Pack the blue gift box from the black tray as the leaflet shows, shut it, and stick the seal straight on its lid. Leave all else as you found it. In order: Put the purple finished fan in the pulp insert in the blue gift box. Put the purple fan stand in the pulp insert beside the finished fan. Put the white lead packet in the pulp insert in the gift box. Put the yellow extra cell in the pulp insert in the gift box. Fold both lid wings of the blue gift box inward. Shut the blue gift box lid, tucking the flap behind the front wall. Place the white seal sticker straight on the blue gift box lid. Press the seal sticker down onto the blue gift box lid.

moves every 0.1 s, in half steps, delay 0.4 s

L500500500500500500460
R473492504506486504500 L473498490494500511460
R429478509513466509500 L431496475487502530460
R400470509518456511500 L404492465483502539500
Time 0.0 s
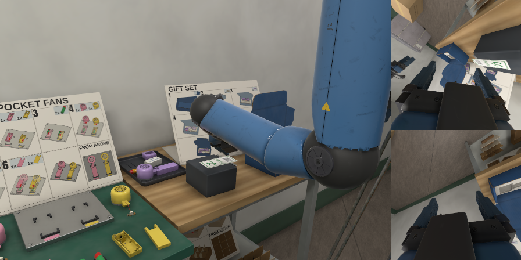C518 R652570509497594535404507473094e636537414 L536575456549561562413532538094e551537353

R393466508520452510500 L399492463480502542500
R394468505520450510500 L396492462478504543474
R395470502518450509500 L398492461477506541500
R394470500517452508500 L399492463476506538500
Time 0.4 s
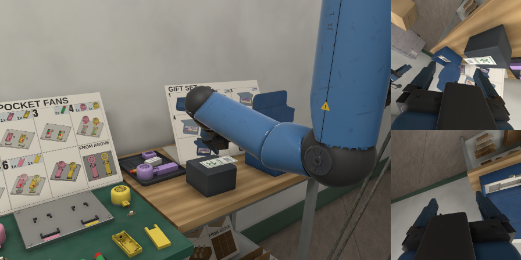C518 R636565511482589542413506450094e636537411 L521574450535576555408515537071e550537355

R395470498517452508500 L398490461471506538500
R395470496517450508500 L398488461468508539500
R394470494516450506500 L396488460465508538500
R396470493517450508500 L396488460463506535500
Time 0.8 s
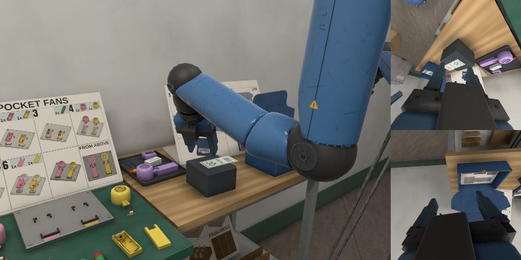C518 R616559511464583543433509426094e637537410 L501573443514589542408496539053e545537360

R395472492518450509500 L396486462460506532500
R396470489518452511500 L398484461456506529500
R396470489520452515500 L398482461455506527500
R396470489522452519500 L400482460454506524500
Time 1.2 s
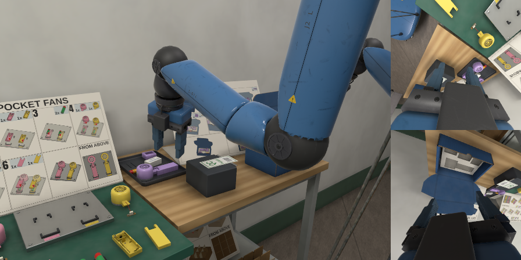C518 R593553510445576536464518408094e638537415 L479570434490598518413483547053e538536368

R397468486523454520500 L400480460451506518500
R424474489517468518500 L401480462449504513500
R465488496507486510500 L403478461449502508500
R493496499 L429482471460500505500
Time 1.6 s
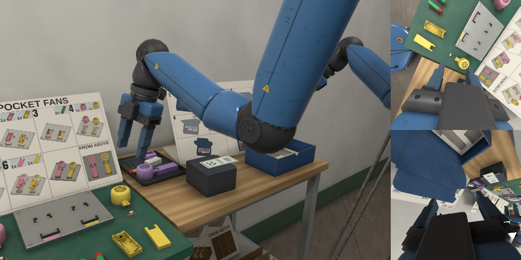C518 R567546507425563522500532405094e636537422 L454566424470594483420485558053e527532378

L470490487481500502500
hold
hold
hold
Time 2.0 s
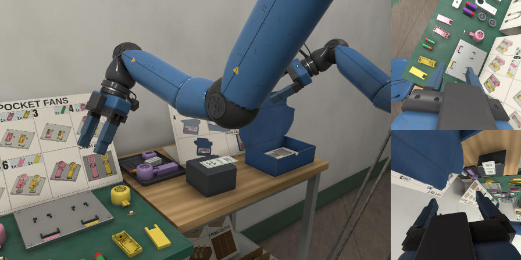C518 R560544506420557517508537407094e634537426 L437563418465583456421499561053e515525389

hold
hold
L498502501
hold
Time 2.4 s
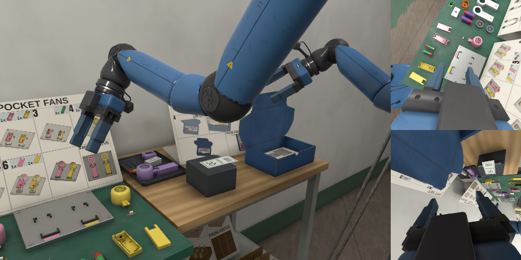C518 R561544506420557517507537407094e634537426 L437562417465582455421500561053e514524389

hold
L500498500
B498497502
B493490507
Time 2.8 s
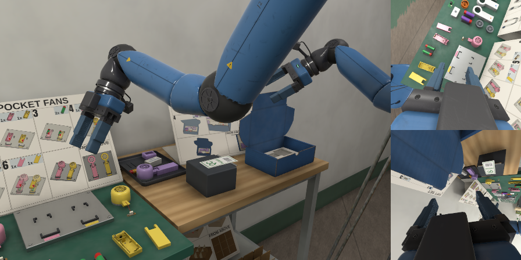C518 R560544506420557517507537407094e634537426 L436563417465582455421500561053e514524389

B486481514
B480472520
B477466524
B475464525
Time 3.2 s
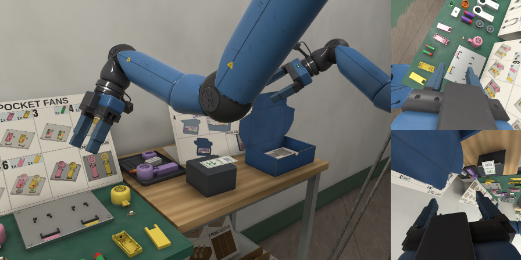C518 R560544506420558516508537408094e636537426 L437563416466582454420500560053e516524389

B476465525
B479469523
B484476518
B489485511
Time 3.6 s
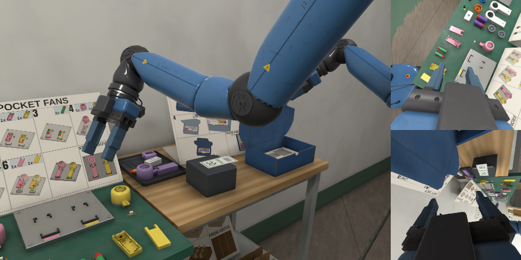C518 R569544502419557510514537408094e649537428 L452562404469582452416500555053e532524383

B497495504
B504500494
B511500481
B517499470
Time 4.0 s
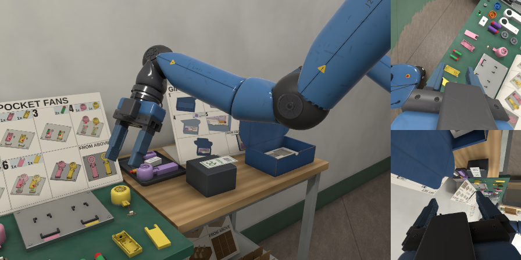C518 R576544500418557506519537409094e659537430 L464562396471582450413500550053e545524379

B523499460
B527498451
B530498445
R501500502 B532498443
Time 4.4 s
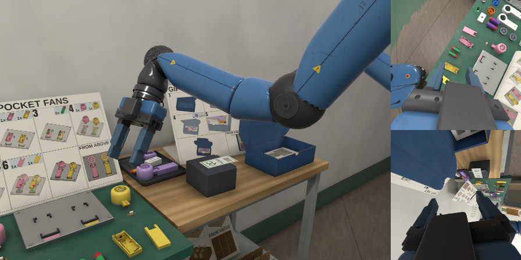C518 R579543505419557510515538409094e659537432 L462563407469582452416500554053e543524386

B532498443
B530498445
B527499451
B523499459
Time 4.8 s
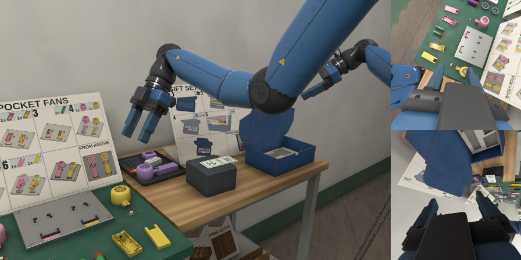C518 R594544525421557523500537407094e661537438 L463562446462582457426500567053e538524412

B518499468
B511499479
hold
R499496494502500499500
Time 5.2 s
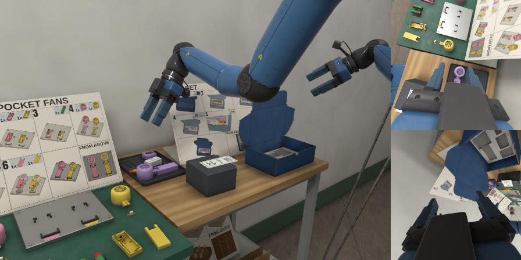C518 R609544539426557534486537408094e663537444 L468563481456582463437500577053e538524436

hold
hold
hold
hold
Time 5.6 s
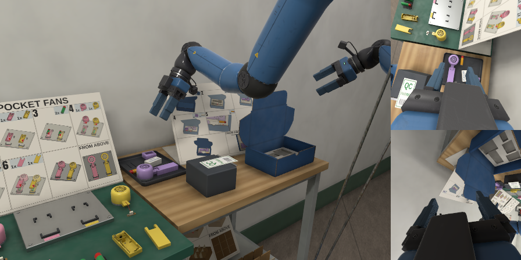C518 R614544542427557537483537409094e664537445 L471563489454582465440500580053e539524442

hold
hold
hold
hold
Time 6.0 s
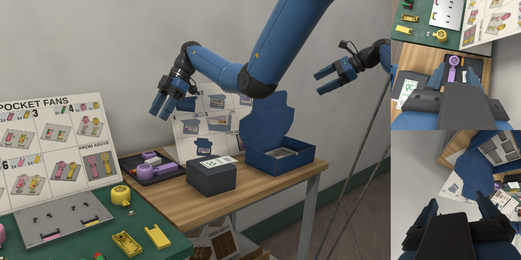C518 R614544542427557537483538409094e664537445 L471563489454582465440500580053e539524441

hold
R500508500e500508500 L500508500e500508500
R501520502e500520500 L501520502e500520500
R500534500e500534500 L500534500e500534500
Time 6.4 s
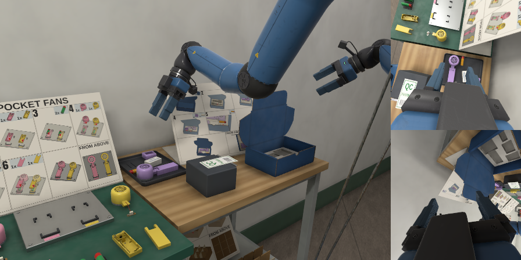C518 R614544542427557537483538409094e664537445 L471562489454582465440500580053e539524441

R500544500e500540500 L500544500e500540500
R500552500e500542496 L500552500e502542499
R500548500e501540497 L500546500e500540500
R500540500e500540500 L500540500e500540500
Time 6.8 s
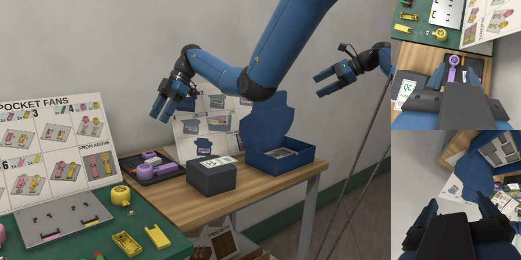C518 R614548542427557537483538409094e664541445 L471567489454582465440500580053e539528441

R500538500e500540500 L500538500e500540500
R500538500e500540500 L500538500e500540500
R499538498e500540500 L500538500e500540500
R499538498e500540500 L502540499e500542500
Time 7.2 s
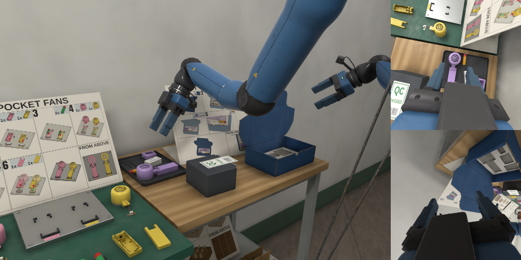C518 R614559542427557537483538409094e664550444 L471577489454582465440500580053e539537441

R502540499e500542500 L501540497e500542500
R502538499e500542500 L499538498e500542500
R500538500e501542502 L500538500e500542500
R500532500e500542504 L500532500e498540501
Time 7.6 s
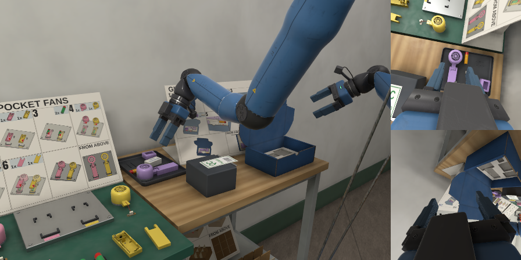C518 R614567542427557537483538409094e664559444 L471586489454582465440500580053e539546441

R500520500e500532504 L500520500e498530501
hold
hold
hold
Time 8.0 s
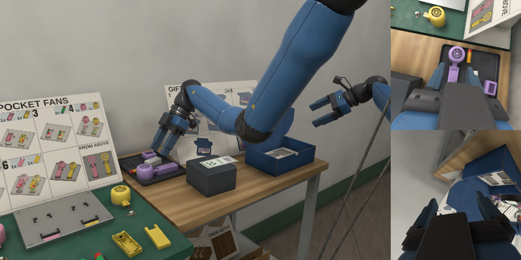C518 R614576542427557537483538409094e664568444 L471595489454582465440500580053e539556441

hold
hold
R496496500511484486500 L499500498
R492492502523468469500 L498500496
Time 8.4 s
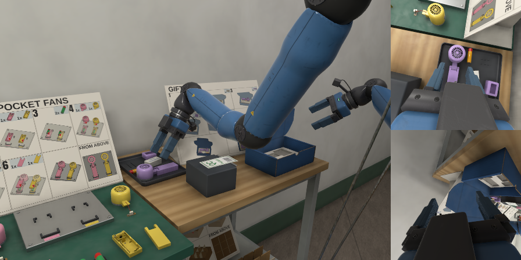C518 R614576542427557537483538409094e664570445 L471595489454582465440500580053e539557441

R490488502528460465500
R489488501529460467500
R489488501530460470500
R490488502531458472500
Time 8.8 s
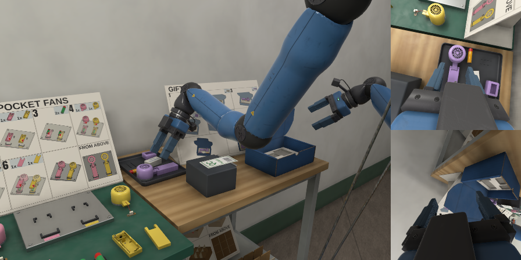C518 R613576542430562534498547412094e663569448 L471595488454582465440500580053e539557441

R492486502532458474500
R492488502533458476500
R492488502536458477500
R490488502536458479500
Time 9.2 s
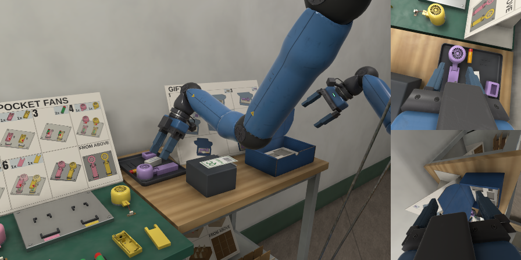C518 R611573542436571529536561430094e661568456 L470596488454582465440500580053e539557441

R491488504535460480500
R493488503535460481500
R493488503537458481500
R491488504537458481500
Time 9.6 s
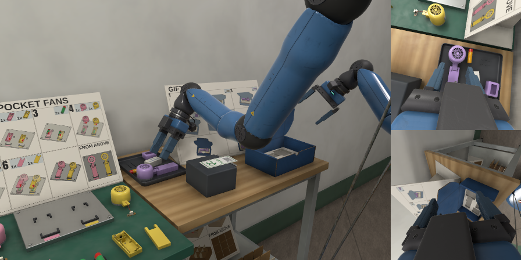C518 R609570543439574528565567464094e660567459 L470596488454582465440500580053e539557441

R490488502537458481500
R490488502537458481500
R490486502535460481500
R491486504535460481500
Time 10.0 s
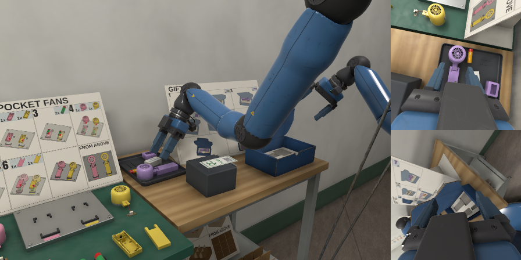C518 R607568544441575530580560506094e658567461 L471596488454582465440500580053e539557441

R491486504537458481500
R488484503536458479500
R488484503536458479500
R488484503536460479500
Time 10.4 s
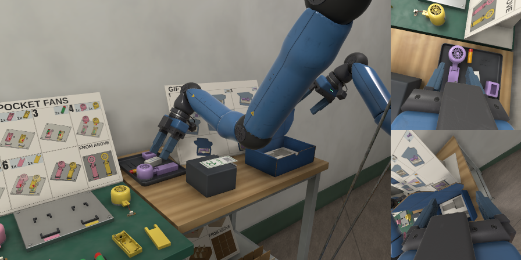C518 R604565545443575533578537550094e657566462 L470596488454582465440500580053e539557441

R489484505534460478500
R486482504534458478500
R486482504534458478500
R488482503536458477500
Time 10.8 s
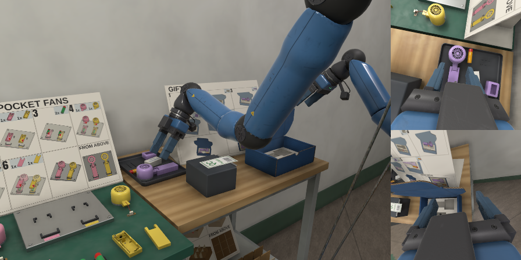C518 R602561545444575536561507579094e656566463 L470596488454582465440500580053e539557441

R488484503535458475500
R488484503533460476500
R486482504532460474500
R486482504532458474500
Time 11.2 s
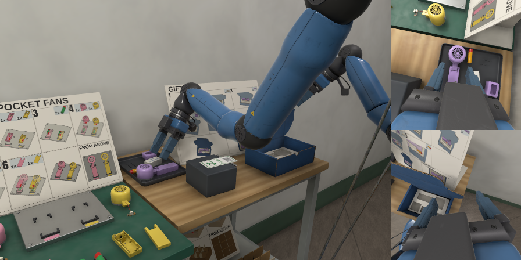C518 R599558546445575538535480591094e654565466 L470596488454582465440500580053e539557441

R486482504529458473500
R489482505528462474500
R493488503517476483500
hold
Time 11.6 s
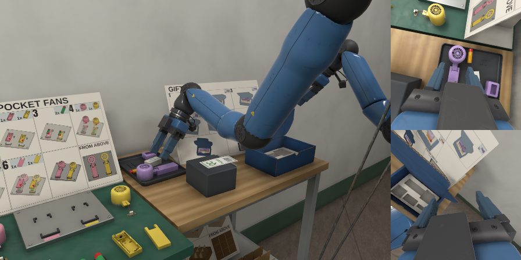C518 R596554547448575539499453588094e651563469 L470596488454582465440500580053e539557441

hold
R502500499500500500500
hold
hold
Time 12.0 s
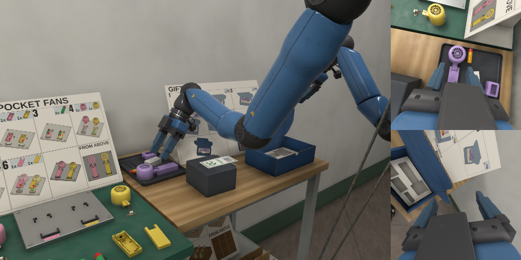C518 R595552548450577540477444580094e649562472 L470596488454582465440500580053e539557441

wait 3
L502498499
hold
hold
L499498498
hold
L500502500
L500522500
L498542501
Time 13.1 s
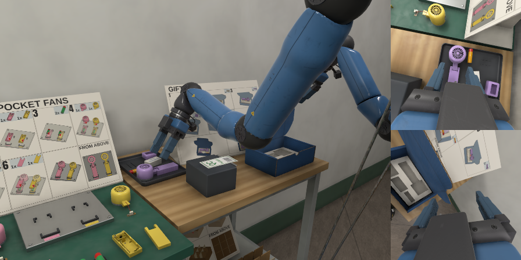C518 R595552548450577540477444580094e649562472 L471595488454582465440500580053e539558441

L498548501
L499542503
L500532500
L502520499
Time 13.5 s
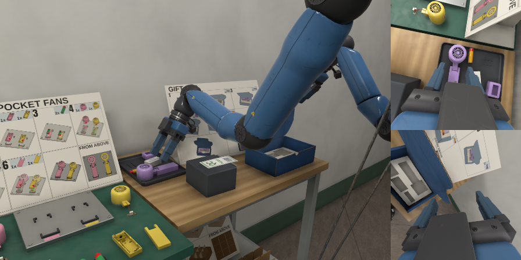C518 R595552548450577540477444580094e649562472 L470600488454582465440500580053e539558441

L502510499
hold
hold
L500498500500500500460
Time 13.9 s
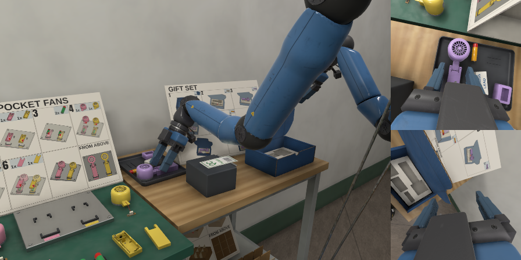C518 R595552548450577540477444580094e649562472 L470608488454582465440500580053e539558441

L500500500500500500460
L500500500500500500460
hold
L499498498500500500460
L499498498500500500469
hold
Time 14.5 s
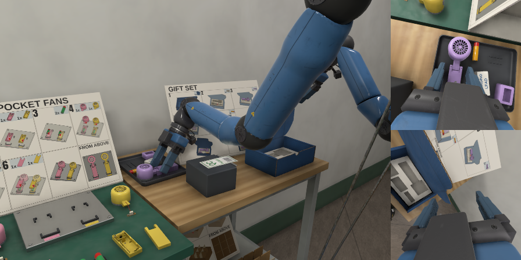C518 R595552548450577540477444580094e649562472 L470608489454582465440500580045e539558441

hold
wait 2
L503456501501506502500
L504414500501516506500
L513418499502536508500
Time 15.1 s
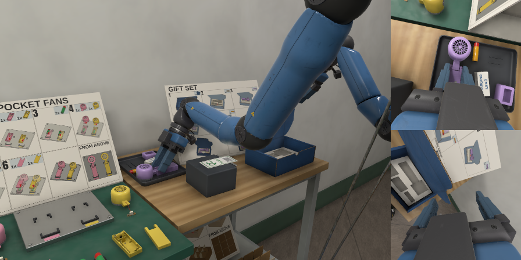C518 R595552548450577540477444580094e649562472 L470608488454582465440500580030e539558441

L524442495501552511500
L540452492498560510500
L556456487496562506500
L569462483495562504500
